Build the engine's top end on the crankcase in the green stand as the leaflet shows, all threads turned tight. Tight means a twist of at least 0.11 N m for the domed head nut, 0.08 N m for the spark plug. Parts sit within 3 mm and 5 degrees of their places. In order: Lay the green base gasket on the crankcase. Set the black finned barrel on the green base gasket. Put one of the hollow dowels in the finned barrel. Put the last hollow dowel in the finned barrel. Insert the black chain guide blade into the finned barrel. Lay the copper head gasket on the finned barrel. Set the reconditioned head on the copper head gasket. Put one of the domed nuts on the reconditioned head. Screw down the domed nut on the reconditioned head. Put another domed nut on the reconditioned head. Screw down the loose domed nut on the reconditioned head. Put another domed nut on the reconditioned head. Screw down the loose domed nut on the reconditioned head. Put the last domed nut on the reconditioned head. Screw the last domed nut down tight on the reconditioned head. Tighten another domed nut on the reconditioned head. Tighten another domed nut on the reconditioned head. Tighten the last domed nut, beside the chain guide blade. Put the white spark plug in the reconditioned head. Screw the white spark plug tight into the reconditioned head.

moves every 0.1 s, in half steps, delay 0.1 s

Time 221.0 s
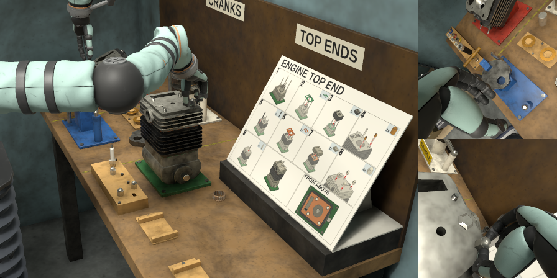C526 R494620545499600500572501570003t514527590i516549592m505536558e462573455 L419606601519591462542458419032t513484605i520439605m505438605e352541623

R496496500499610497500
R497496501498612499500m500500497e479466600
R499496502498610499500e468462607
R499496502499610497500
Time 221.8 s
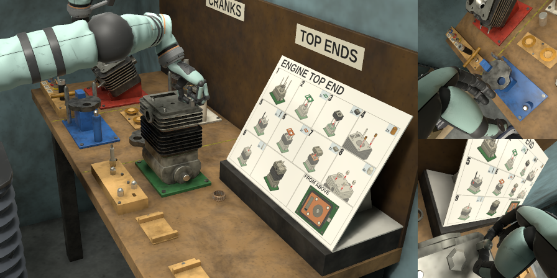C526 R493620545500600500590500456004t513526590i516549592m505536554e456562482 L419606602519591462542458419032t513484605i520439605m505438605e352541623

R503498495502390501500t500497500i500502500m500500501
R502496497500390500500t500497500i500503500e517532416
R503496499501390498500t499496500i499504500
R502496501503390499500t500498500
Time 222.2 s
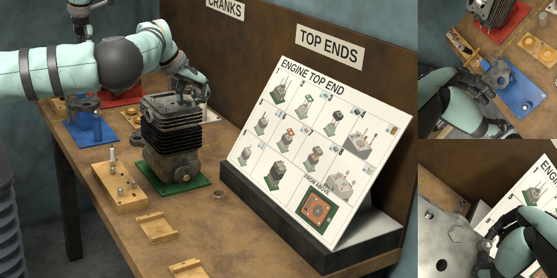C526 R494620545499600499593501536008t513523590i515551592m505536555e462568463 L419606601519591462542458419032t513484605i520439605m505438605e352541623

R500498500502390501500t501501500i500503500m500500503
R500498500502390501500i500502500m500500505
R500496500502390501500t502504500i501495500m500501507
R499496502502390501500t501505500i500495500
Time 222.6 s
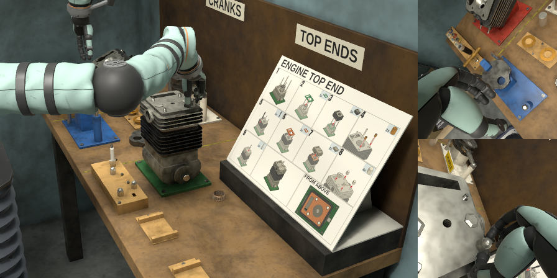C526 R494620545500600499536501593011t513522590i515555591m505536558e463576454 L419606601519591462542458419032t513484605i520439605m505438605e352541623

R497498501502394501500i500495500
R494498501502400501500i499500500
R496496500501422498500t500502500
R497496498499492497500t500501500
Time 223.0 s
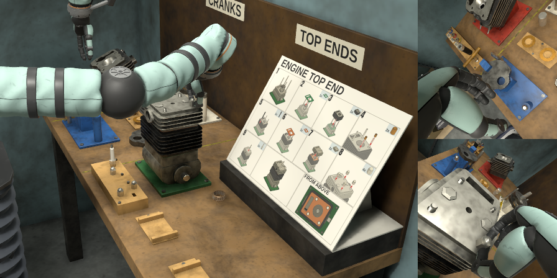C526 R494620546499600500458500591005t514527591i515552592m505537563e461582470 L419606602519591462542458419032t513484605i520439605m505438605e352541623

R498496496498562499500t501501498i501495498m500500499
R498496492501596498500t501505497i502492497m500500497e517492402
R498496492501606498500t501508496i502491496
R497498493500608500500t501507497i501492496m500500497
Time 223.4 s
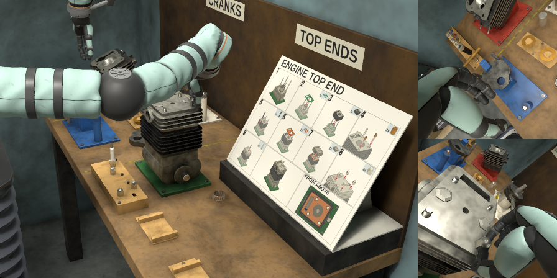C526 R494620546500600499485501599004t515527590i515550591m505537561e462581461 L419606601519591462542458419032t513484605i520439605m505438605e352541623

R498498496501610498500t501507497i501490495m500500497
R498496496501610498500
R498496496501608498500m500500497
R497496498501610498500
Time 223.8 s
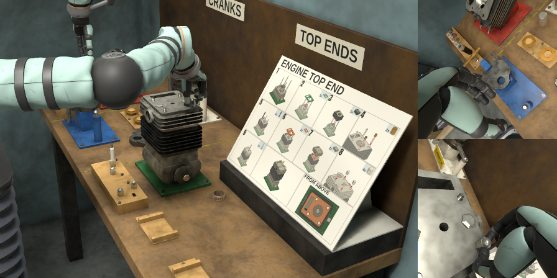C526 R494620545500600499563501578004t514527590i515549591m505537558e462570455 L419606601519591462542458419032t513484605i520439605m505438605e352541623

R497496498501610498500
R497496498499610497500m500500498
R497496501498610499500
R497496501498610499500
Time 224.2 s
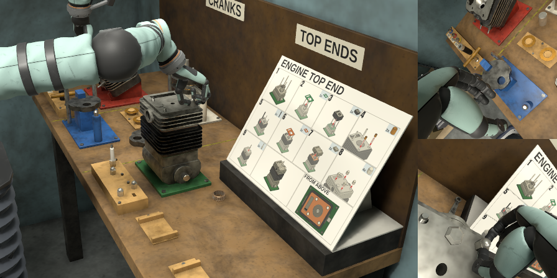C526 R494620544499600501600501506004t514527590i515549591m505537555e460563469 L419606601519591462542458419032t513484605i520439605m505438605e352541623

R497496501497608498500t503509496m500501498
R499494502497572498500
R502494501499528497500
hold
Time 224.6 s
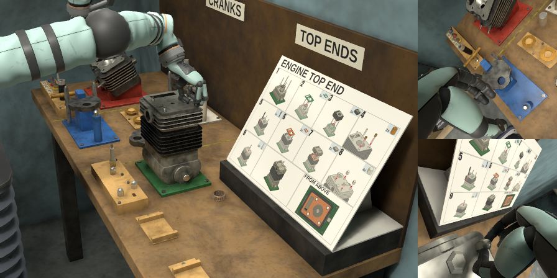C526 R493620544500600500579500439005t513526590i515549591m505538553e453561488 L418606602519591462542458419032t513484605i520439605m505438605e352541623

hold
R502496501t502508497i501493496
R502498501497494501500t501503499i501497499
R504498500497456501500t500499500i500501500
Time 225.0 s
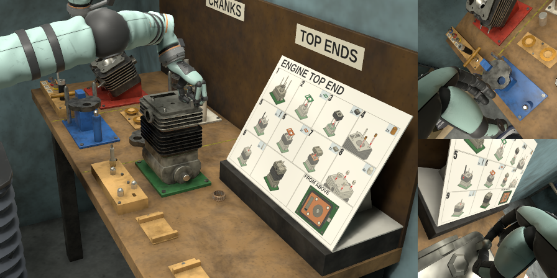C526 R493620545500600500578500437005t513526590i515549591m505538553e453561489 L419606601519591462542458419032t513484605i520439605m505438605e352541623

R504498500499414502500
R504498498499394502500t500498500i500502500e536512402
R503496495500390500500t500497500i500502500
R502494494502390501500t499495500i499505500m500500501
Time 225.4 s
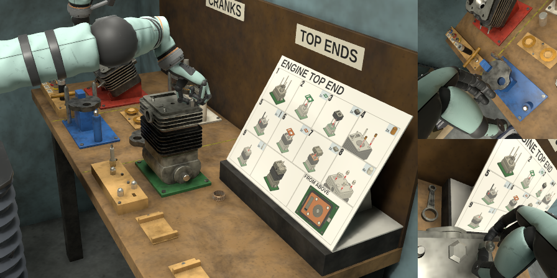C526 R494620546499600499599501486007t513525590i515550592m505538553e458562475 L419606602519591462542458420032t513484605i520439605m505438605e352541623

R502494497502390501500t500495501i499506500m500499504
R501496498502390501500t500498500m500500505
R503496499500388500500t501501500m500500505
R503496499502390501500t501502500m500500505
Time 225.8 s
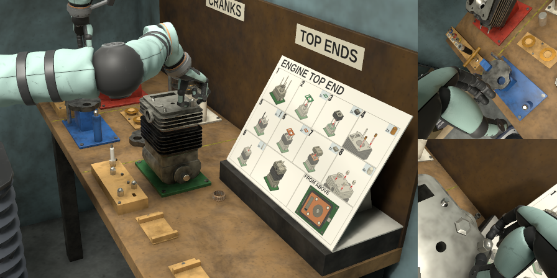C526 R494620545499600499577502564015t513519591i514556592m505537556e462570457 L419606601519591462542458419032t513484605i520439605m505438605e352541623

R502496501502390501500t501503500i500497500m500499505
R502496501503390499500t501505500i501495500
R499496502502392501500i501495500
R496498502502396501500i501495500
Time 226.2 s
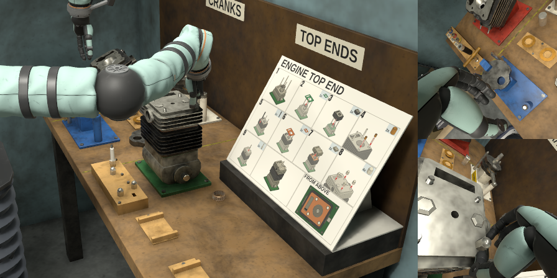C526 R494620546500600498504502600010t514523591i515554592m505537562e462579458 L419606601519591462542458419032t513484605i520439605m505438605e352541623

R494496501502404501500t500502500i500495500
R494498498500462500500t500502500i500499500
R495498497499540497500t500502500i500500499e510514454
R498496492499586497500t500499499i500498499
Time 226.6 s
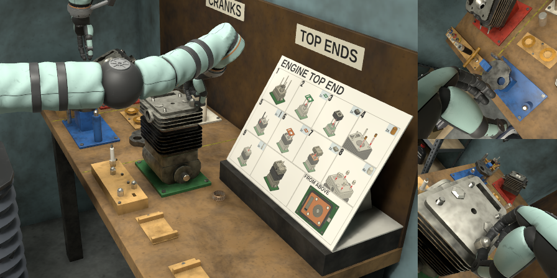C526 R494620547499600499448500586005t514526591i515550592m505537562e460581474 L419606602519591462542458419032t513484605i520439605m505438605e352541623

R499494490501604498500t501504497i501493497m500500499
R499498494501610498500t502509495i502489495m500500497
R498498496501610498500t502511495i503487493
R497496498501608498500m500500497
